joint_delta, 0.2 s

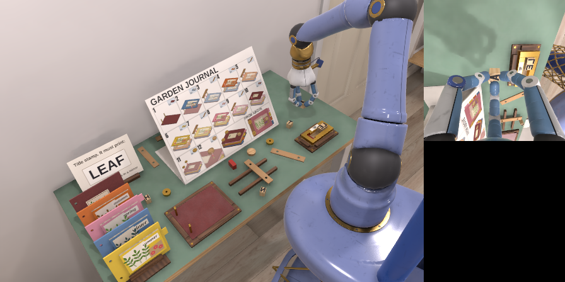R joints 74 37 38 103 -30 57 -153, 357 -326 91, -12 2 -99, -66 75 9, 13, tips 0 -18 146, 15 9 146, -7 4 142. Torso joints 490. Base. Camera 44 602 908, 43 -55 -72, -83 -55 -8

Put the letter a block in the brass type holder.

R536439506614510461503487t500507497i494490495m500500500 B500500500
